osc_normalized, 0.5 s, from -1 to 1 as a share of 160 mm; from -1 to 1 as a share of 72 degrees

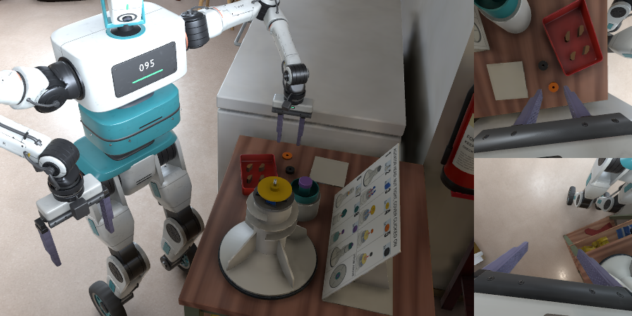R 357 -362 979, 0 0 -100, 0 100 0, 128. L 311 434 818, 0 0 -100, -85 -53 0, 56. Base. Camera 1111 -635 1881, -53 54 -66, 70 71 2

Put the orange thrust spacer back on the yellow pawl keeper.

[0.000, 0.000, 0.000, 0.000, 0.000, 0.000, -1.00, -0.035, 0.055, -0.199, -0.003, 0.001, 0.047, 0.13, 0.000, 0.000, 0.000]
